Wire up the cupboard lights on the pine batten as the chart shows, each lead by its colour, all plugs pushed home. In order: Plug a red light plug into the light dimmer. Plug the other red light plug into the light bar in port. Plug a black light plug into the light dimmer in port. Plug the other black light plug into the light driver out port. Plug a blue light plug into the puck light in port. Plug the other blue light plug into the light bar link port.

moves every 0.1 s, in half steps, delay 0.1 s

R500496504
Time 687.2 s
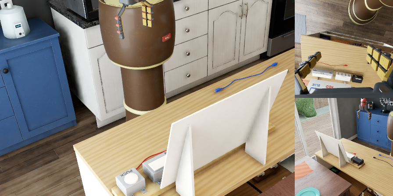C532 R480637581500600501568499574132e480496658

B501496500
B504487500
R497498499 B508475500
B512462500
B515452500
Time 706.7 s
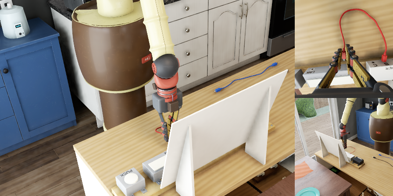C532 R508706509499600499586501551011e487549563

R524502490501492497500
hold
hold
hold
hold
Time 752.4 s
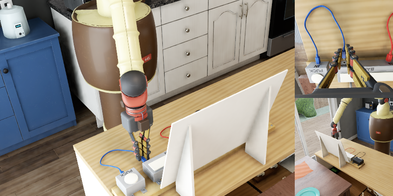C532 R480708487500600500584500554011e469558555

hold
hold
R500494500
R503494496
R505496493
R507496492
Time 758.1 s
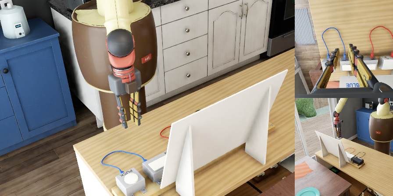C532 R473679497500600500584500554029e464531569

done
